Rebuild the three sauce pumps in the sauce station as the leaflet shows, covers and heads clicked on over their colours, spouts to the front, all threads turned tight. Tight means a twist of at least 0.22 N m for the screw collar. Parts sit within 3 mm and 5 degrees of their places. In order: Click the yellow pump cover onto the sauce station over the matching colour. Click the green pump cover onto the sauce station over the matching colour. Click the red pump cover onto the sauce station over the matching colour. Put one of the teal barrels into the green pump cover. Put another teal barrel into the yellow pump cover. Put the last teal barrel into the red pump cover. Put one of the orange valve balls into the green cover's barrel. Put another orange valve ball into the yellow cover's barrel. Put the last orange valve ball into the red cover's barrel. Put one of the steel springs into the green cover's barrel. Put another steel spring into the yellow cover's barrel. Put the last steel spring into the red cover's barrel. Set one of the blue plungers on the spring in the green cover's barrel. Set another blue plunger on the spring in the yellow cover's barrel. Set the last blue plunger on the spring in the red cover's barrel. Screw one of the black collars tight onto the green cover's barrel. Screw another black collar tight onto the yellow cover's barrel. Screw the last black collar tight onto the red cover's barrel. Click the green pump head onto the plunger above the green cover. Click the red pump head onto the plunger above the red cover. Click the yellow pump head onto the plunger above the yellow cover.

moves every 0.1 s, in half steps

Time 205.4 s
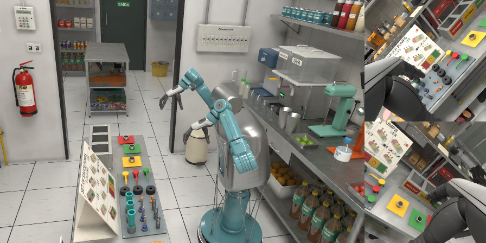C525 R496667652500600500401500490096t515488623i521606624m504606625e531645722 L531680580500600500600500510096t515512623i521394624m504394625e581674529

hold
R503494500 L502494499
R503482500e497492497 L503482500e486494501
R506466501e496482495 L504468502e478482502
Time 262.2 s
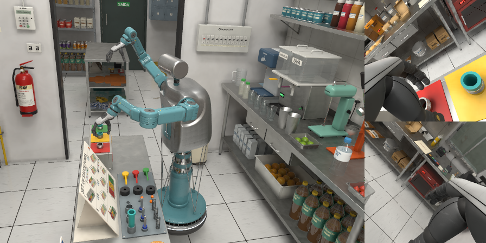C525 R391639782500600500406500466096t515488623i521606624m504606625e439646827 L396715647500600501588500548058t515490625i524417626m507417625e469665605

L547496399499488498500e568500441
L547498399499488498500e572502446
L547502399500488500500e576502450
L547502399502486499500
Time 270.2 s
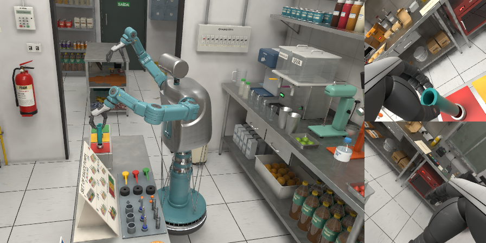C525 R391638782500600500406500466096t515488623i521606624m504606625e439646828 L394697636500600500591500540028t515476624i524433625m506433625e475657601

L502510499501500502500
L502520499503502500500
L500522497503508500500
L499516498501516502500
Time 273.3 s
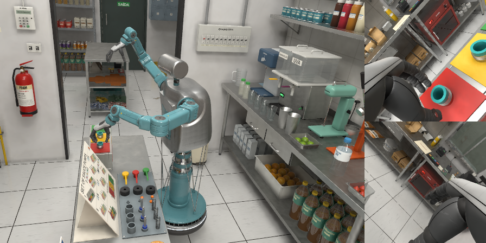C525 R391639782500600500406500466096t515488623i521606624m504606625e439646827 L398718632500600501600500508044t515483624i524423625m506424625e483669594

L561502439500496500500
L570516431500496500500e585504461
L575526430500496500500e593506465
L574526429500496500500
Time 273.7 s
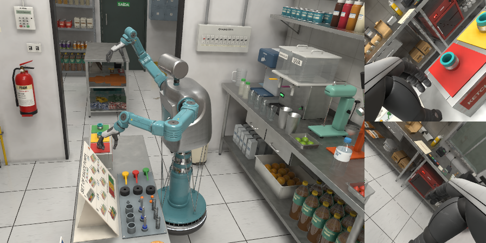C525 R391638782500600500406500466096t515488623i521606624m504606625e439646827 L413721617499600501599501511045t515483624i524423625m506423625e500670586

L574528429500496497500
L574528429500496497500
L574528429500496500500
L574528429500496500500
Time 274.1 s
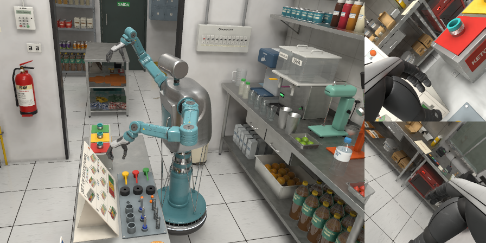C525 R391639782500600500406500466096t515488623i521606624m504606625e439646827 L429727602499600501599500514045t515483624i524423625m506423625e520673582

L574528429499496498500
L574528429499496498500
L574526429500496500500
L574526429500496500500
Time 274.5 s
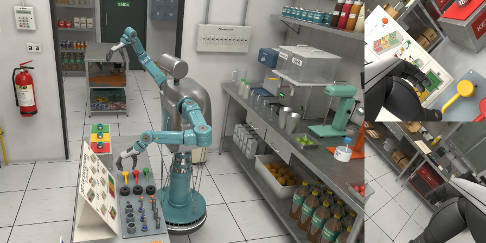C525 R391639782500600500406500466096t515488623i521606624m504606625e439646827 L445733586500600501599500516045t515483624i524423625m506423625e538673583

L574526429500494500500
L574528429
L574528429499496498500
L574526429499496498500e547502519
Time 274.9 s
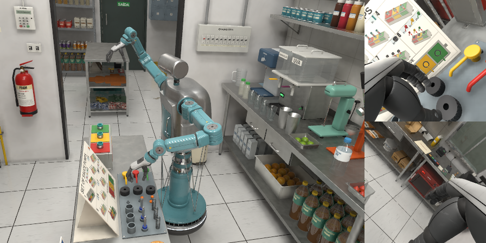C525 R391638782500600500406500466096t515488623i521606624m504606625e439646828 L460739571500600500598500520045t515483624i524423625m506423625e551672587

L572528430500494500500e540502517
L569528430e530502514
L564528437500496500500e522500511
L555532447499496498500e514504507
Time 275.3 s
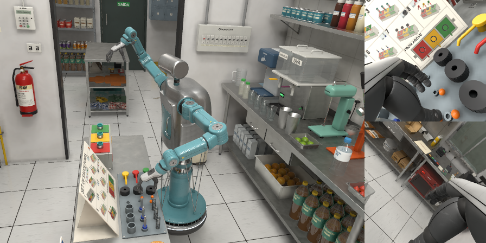C525 R391638782500600500406500466096t515488623i521606624m504606625e439646827 L475745557500600501597500523045t515483624i524423625m506423625e559673591

L536532465
L520530481
L509520492
hold
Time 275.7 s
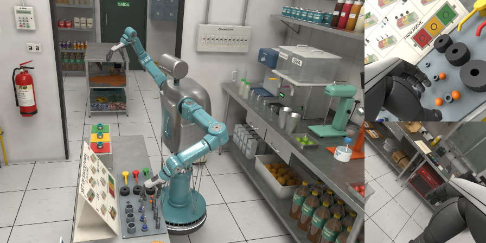C525 R391638782500600500406500466096t515488623i521606624m504606625e439646827 L479750553500600500597500523045t515483624i524423625m506423625e559673591

hold
hold
hold
L500514503t500497500i499503500m500502500
L500528503t500494500i499505500m500505500
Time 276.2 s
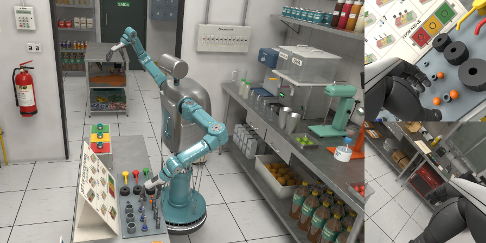C525 R391638782500600500406500466096t515488623i521606624m504606625e439646827 L479752554500600500597500523043t515482624i524424625m506424625e558673590

L500532503
L501526502t500496500i500505500m500505500
L500518500t500496500i500505500m500505500
L500510500m500505500
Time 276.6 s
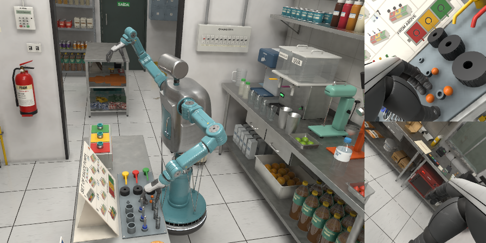C525 R391638782500600500406500466096t515488623i521606624m504606625e439646827 L479757554500600500597500523033t515477624i524430625m506430625e556674589

L500506500t500496500i500505500m500505500
Li500505500m500505500
Lt500495500i500505500m500505500
Lt500495500i500505500m500505500
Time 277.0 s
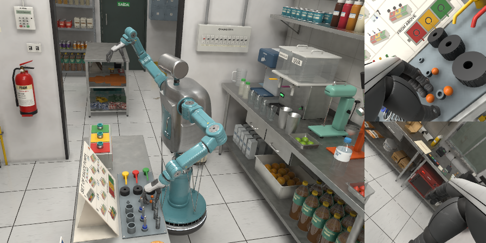C525 R391639782500600500406500466096t515488623i521606624m504606625e439646827 L479757554500600500597500523026t515477625i524435625m506436625e556674589

Lt500494500i500505500m500505500
Lt500493500i500505500m500505500
Lt500492499i500505500m500505500
Lt500491499i500505500m500505500
